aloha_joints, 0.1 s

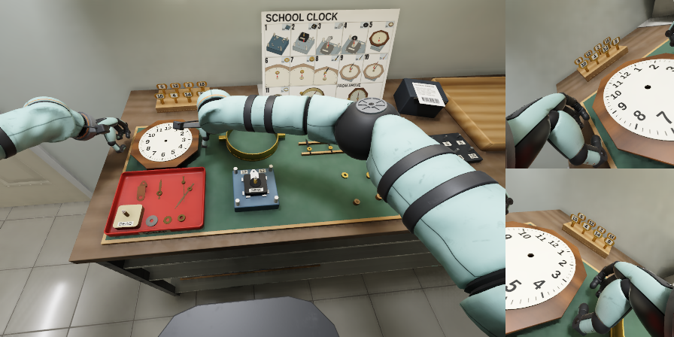R joints 90 16 -85 62 72 -60 101, 610 93 38, -5 25 -97, 100 0 -5, 18, tips 14 19 90, 14 61 92, 5 37 62. L joints 67 70 -71 83 90 -43 50, 608 311 39, -5 -25 -97, -100 0 6, 18, tips 14 -18 90, 14 -61 91, 5 -37 62. Torso joints 227. Base. Head -5 46. Camera 148 -5 521, 58 -6 -81, -8 -100 1
[1.167, 1.215, -1.245, 1.457, 1.574, -0.751, 0.870, 0.23, 0.014, -0.018, 0.090, 0.014, -0.061, 0.091, 0.005, -0.037, 0.062, 1.570, 0.286, -1.488, 1.089, 1.255, -1.053, 1.756, 0.22, 0.014, 0.019, 0.090, 0.014, 0.061, 0.092, 0.005, 0.037, 0.062, 0.227, 0.000, 0.000, 0.000, -0.086, 0.801]

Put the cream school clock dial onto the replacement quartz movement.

[1.149, 1.190, -1.248, 1.438, 1.543, -0.727, 0.875, 0.23, 0.013, -0.018, 0.091, 0.013, -0.061, 0.092, 0.005, -0.037, 0.062, 1.550, 0.253, -1.493, 1.043, 1.231, -1.028, 1.746, 0.21, 0.014, 0.018, 0.090, 0.013, 0.060, 0.092, 0.006, 0.037, 0.062, 0.227, 0.000, 0.000, 0.000, -0.086, 0.801]
